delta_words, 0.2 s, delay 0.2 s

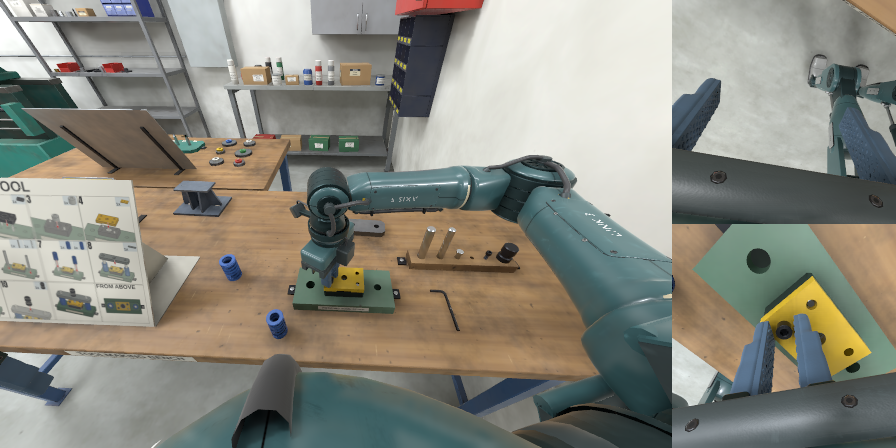R -13 395 282, 0 100 0, 51 0 86, 18. L -433 341 68, 0 100 0, 98 0 22, 97. Base. Head -13 41. Camera 475, 0 66 75, 100 0 0

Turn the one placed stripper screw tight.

R right 0 ccw 23 close 18 B500500500 E500500
